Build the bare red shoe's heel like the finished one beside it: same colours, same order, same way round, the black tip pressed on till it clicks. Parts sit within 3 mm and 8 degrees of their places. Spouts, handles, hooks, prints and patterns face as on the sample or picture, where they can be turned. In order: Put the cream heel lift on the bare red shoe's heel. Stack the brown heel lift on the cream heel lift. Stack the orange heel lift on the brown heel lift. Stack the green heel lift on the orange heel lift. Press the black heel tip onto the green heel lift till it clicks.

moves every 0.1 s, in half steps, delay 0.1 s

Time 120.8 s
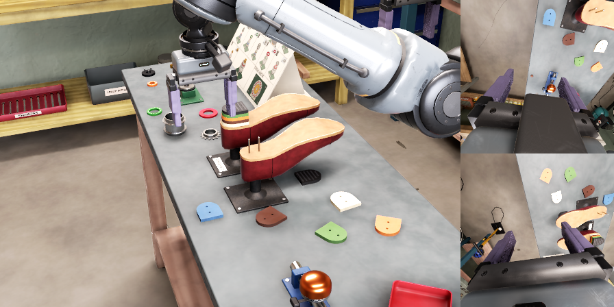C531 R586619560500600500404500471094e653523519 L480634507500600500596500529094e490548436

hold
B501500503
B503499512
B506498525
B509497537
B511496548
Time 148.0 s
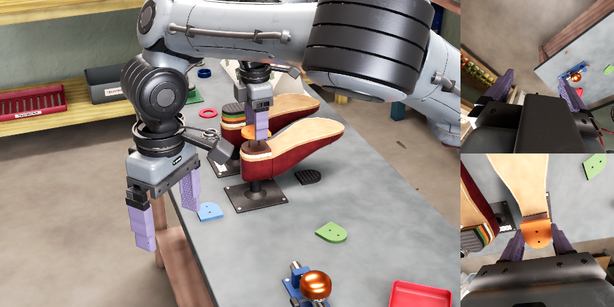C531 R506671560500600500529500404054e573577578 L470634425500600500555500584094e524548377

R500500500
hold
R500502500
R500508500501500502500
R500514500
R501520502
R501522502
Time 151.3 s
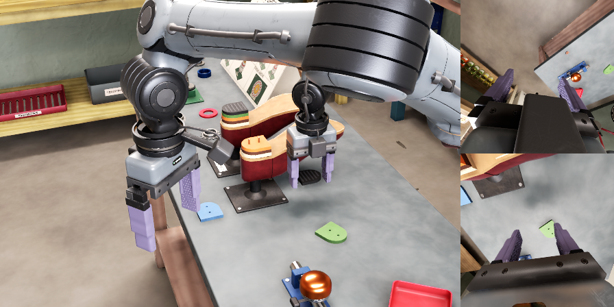C531 R535689530500600500595500532066e572575576 L470634425500600500555500584094e524548377

R544568453500450500500
R535564462500472500500e484560490
R520552477e492562500
R510532491
R501516498
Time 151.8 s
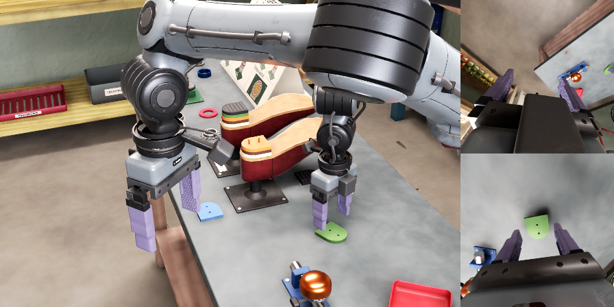C531 R545706520500600500576500566066e567587570 L470634425500600500555500584094e524547377

R500508500
hold
hold
R500500500
R500502500
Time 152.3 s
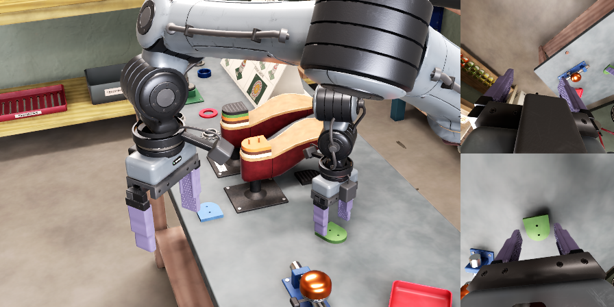C531 R545709519500600500576500565066e566589570 L470634425500600500555500584094e524547377

R500514500e503522510
R499526502e508540512
R501528502e504534507
R498522501e503524503
R500514500e503512503
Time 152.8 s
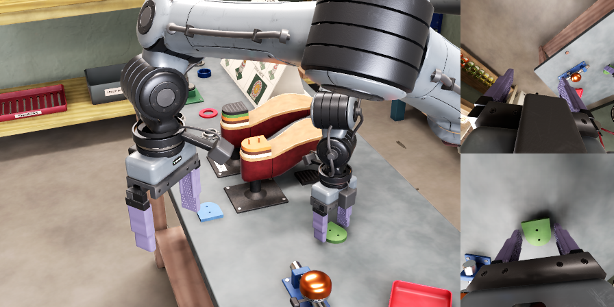C531 R545714520500600500576500565066e567595571 L470634425500600500555500584094e524547377

hold
hold
R502500499500498500482
hold
hold
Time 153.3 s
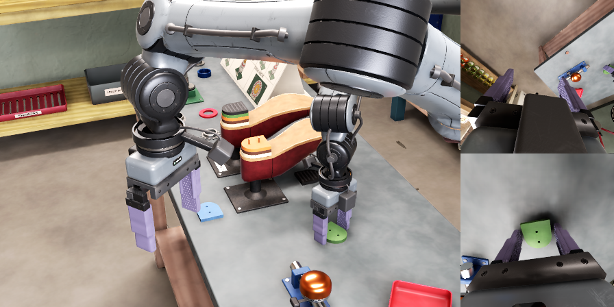C531 R545715520500600500575500566066e567597571 L470634425500600500555500584094e523547376

hold
hold
hold
hold
R500500500500500500493
R500500500500500500504
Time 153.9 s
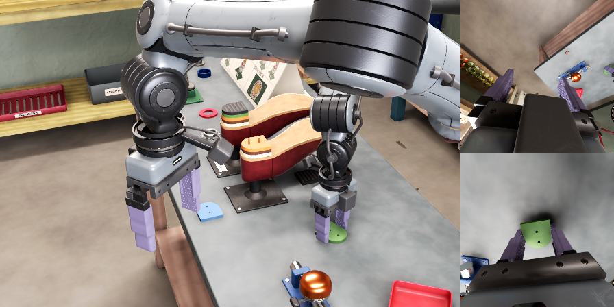C531 R545715520500600500575500566053e567597571 L470634425500600500555500584094e523547376

hold
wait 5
R500482500
R497460503500504500500
R489432512500520500500
R479412521500540500500e519444528
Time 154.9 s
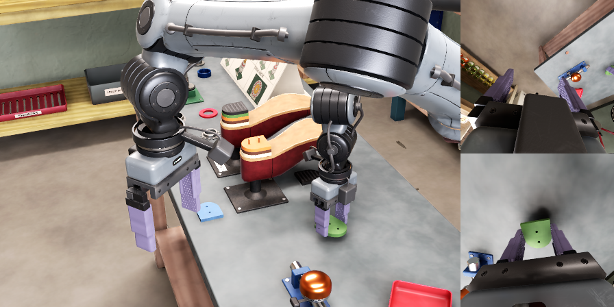C531 R545709520500600500577500563053e568594572 L470634425500600500555500584094e523547376

R470414532500564500500e521448529
R464428540499580498500
R455438545499588498500
R456448549500588500500
R456450549500588500500
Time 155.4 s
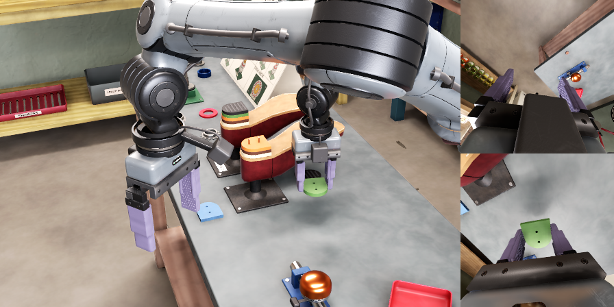C531 R535688530500600500600500499053e573583581 L470634425500600500555500584094e523547377

R453454552500588500500e512486511
R449456553500588500500e508484506
R449456553500588500500e504474499
R448460557500588500500e501476496
R443462561500582500500e494478487
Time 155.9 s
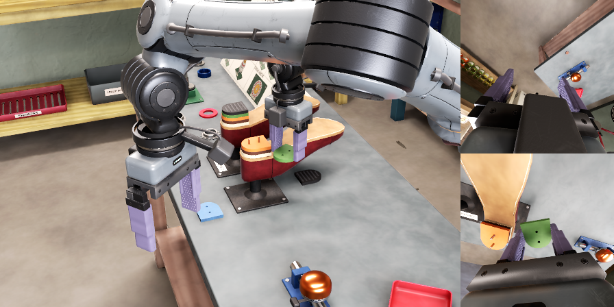C531 R521675544500600500566500425053e577579584 L470634425500600500555500584094e524547377

R441468562500562500500e490478482
R443472559500538500500e485486477
R459494544500518500500
R475512526
R489516512
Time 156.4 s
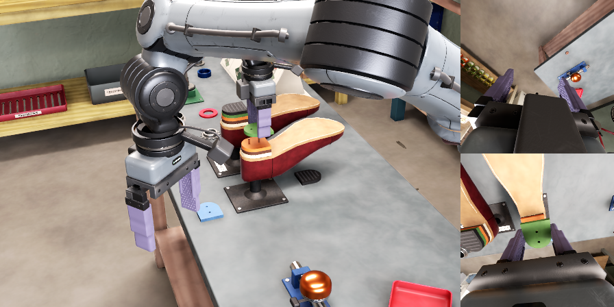C531 R507670559501600499529499404053e574575580 L470634425500600500555500584094e524547377

R497510503
hold
hold
hold
R500506500
R500514500
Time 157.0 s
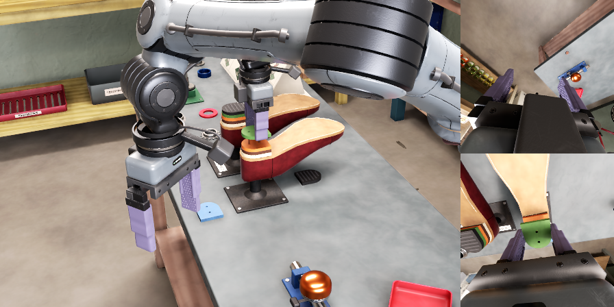C531 R506672560500600499529499404053e573577579 L470634425500600500555500584094e524547377

R500520500
R500522500
R500520500
R500516500500500500512
R500508500
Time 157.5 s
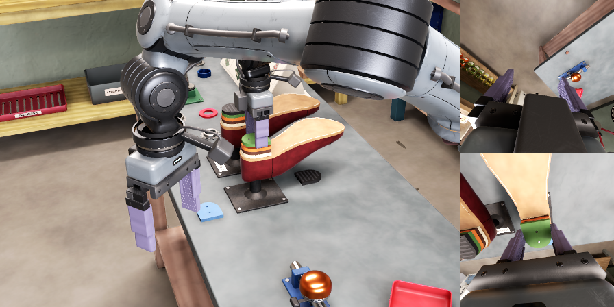C531 R506677560500600499529499404053e572580579 L470634425500600500555500584094e524547377

hold
hold
hold
hold
R507486504500500500530
R519472513502498499500
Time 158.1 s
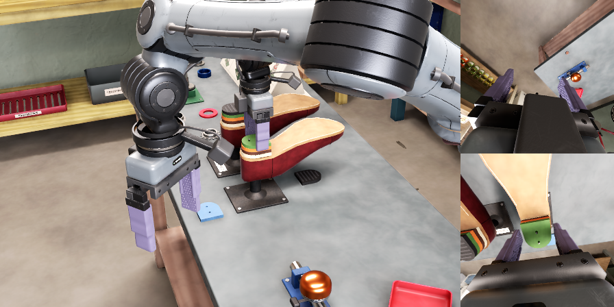C531 R506677560500600499530499404072e572581579 L470634425500600500555500584094e524547377

R547466532503488495500
R575468548503472491500e549456544
R586476556508446485500e540452530
R581484553513426479500e524456510
R569488548516416478500e513456496
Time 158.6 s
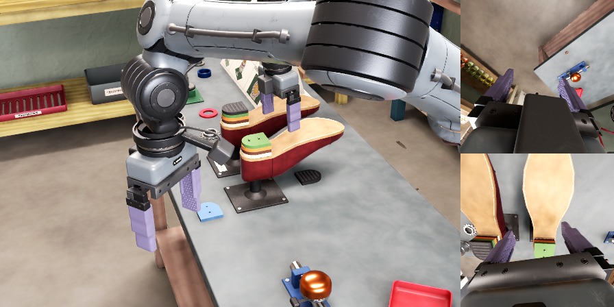C531 R523669571508600506557501418094e581572587 L470634425500600500555500584094e524547376

R560492547521414481500e510456491
R555494544525414484500e515456493
R553496543526414488500e523458499
R551498545527414494500
R549500544529416498500e550484535
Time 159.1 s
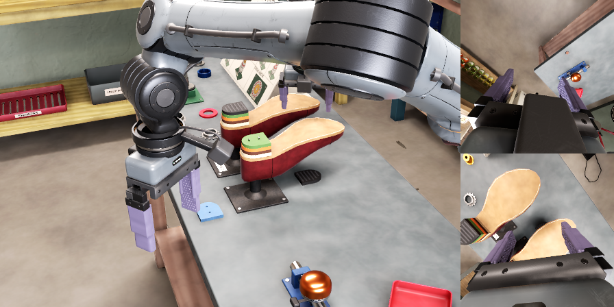C531 R539668584504593535599500487094e586560587 L470634425500600500555500584094e524547377

R546500541528416502500e567504555
R543502537525416507500e594530576
R536504531522426510500e612544581
R530506524518438511500
R525504520514444511500
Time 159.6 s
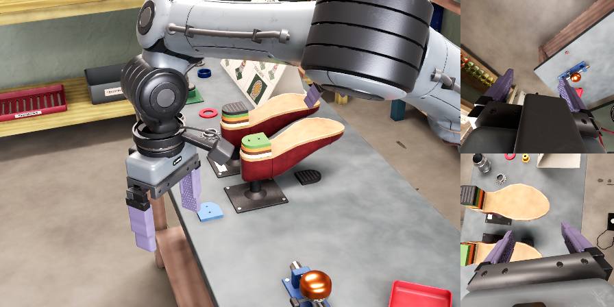C531 R550668594467582546581500559094e608563603 L470634425500600500555500584094e524547376

R522504518512452511500
R519506515509458510500
R516508510507462510500e657572515
R516506510505462511500e659586500
R520508511505460511500e658586477
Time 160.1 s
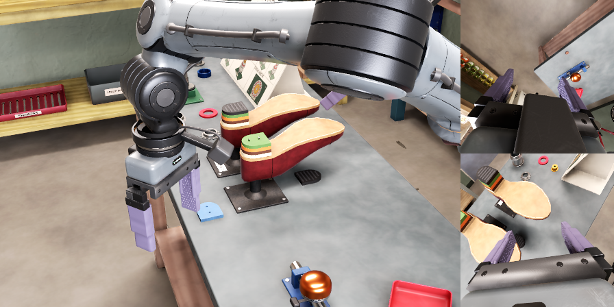C531 R556670598442574534550500587094e647576614 L470634425500600500555500584094e524547376

R521510513505454515500e647584460 Le500500500
R521514513505450517500e623568450
R522516512503446518500e591546454
R526524511502436520500e558526470
R530534510501428525500
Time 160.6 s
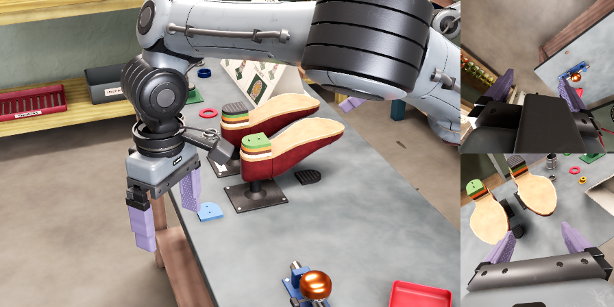C531 R562674601423564504506501600094e682596606 L470634425500600500555500584094e524547376

R526552503497424526500e466500519
R514570492492424523500e420516541 Le502504499
R486582475493442517500e396538544
R456604451491454513500
R423608433493468511500
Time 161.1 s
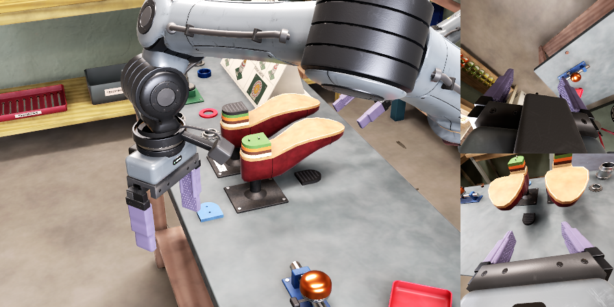C531 R565688601424549458451499587094e674598609 L470634425500600500555500584094e524547377

R412580428
R426552447
R442538461
R461524474
R479512487
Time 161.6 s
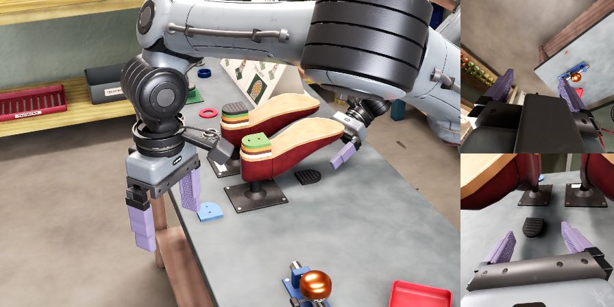C531 R545706585427545449443500582094e647614613 L470634425500600500555500584094e524547377

R494506495
hold
hold
R492504494
R484510488500502500500
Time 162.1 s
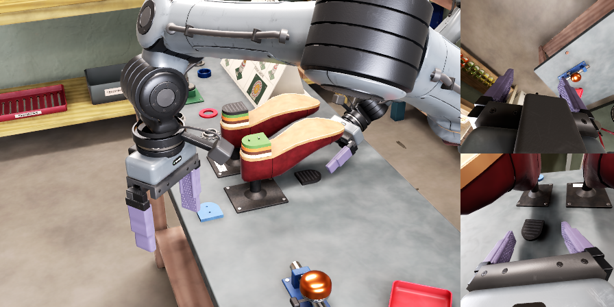C531 R543708584427545449443500582094e644615613 L470634425500600500555500584094e524547377

R476516482
R474518483
R477512486
R485508492
R494506495
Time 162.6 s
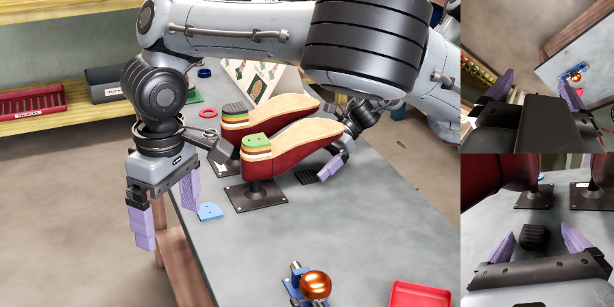C531 R537711580426545450444500583094e639619611 L470634425500600500555500584094e524547377

hold
hold
R500498500500500500460
R500500500500500500460
R500500500500500500460
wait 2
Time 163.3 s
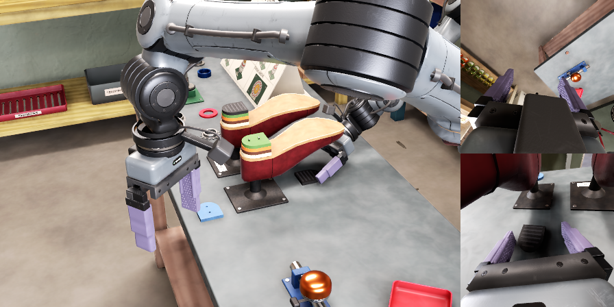C531 R537712579426545450444500583093e638620611 L470634425500600500555500584094e524547377

R500500500500500500460
R500500500500500500470
hold
hold
hold
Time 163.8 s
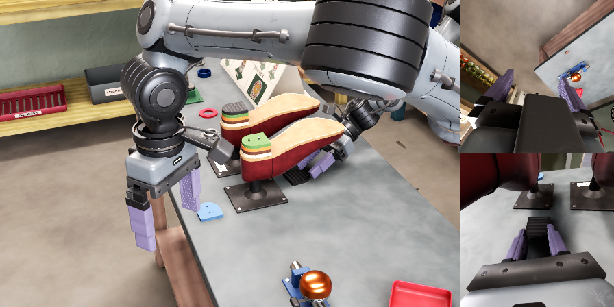C531 R537712579426545450444500583041e638620611 L470634425500600500555500584094e524547377

hold
hold
R500500500500500500540
R500500500500500500540
R500500500500500500540
R500500500500500500540
R500500500500500500540
R500500500500500500539
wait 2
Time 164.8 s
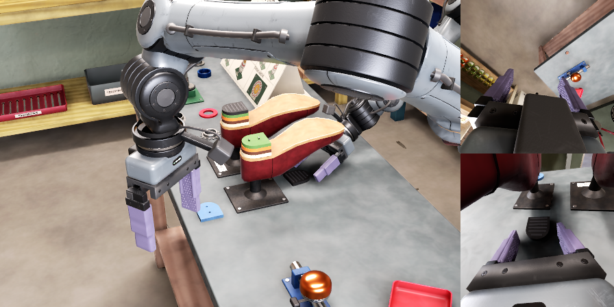C531 R537712579426545450444500583081e638620611 L470634425500600500555500584094e524547377

hold
hold
hold
hold
R505498503
R511494507
